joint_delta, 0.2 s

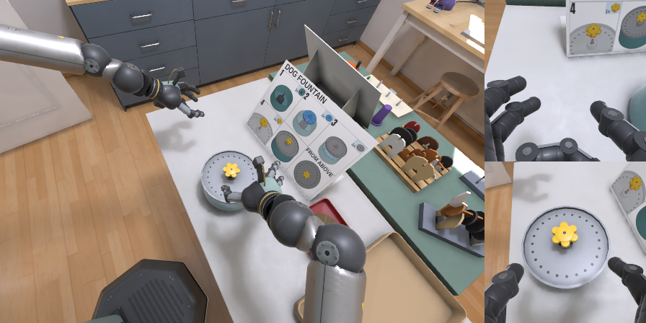R joints 38 26 -39 101 -72 -23 146, 542 26 989, 21 67 -71, 95 -30 0, 92, tips 0 -55 145, 23 100 132, 0 55 147, -23 102 130. L joints 44 74 -69 104 -19 -16 172, 618 362 950, 71 -23 -67, -31 -95 0, 54, tips 0 37 145, 23 -49 147, 0 -35 147, -23 22 97. Torso joints 825. Camera 338 -128 1522, 39 33 -86, 75 -65 9

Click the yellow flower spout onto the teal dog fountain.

R499512507510491512506522t500487500i500504496m500511500r500501499 L500500500499499501500499t500500500i500500500m500500500r500500500
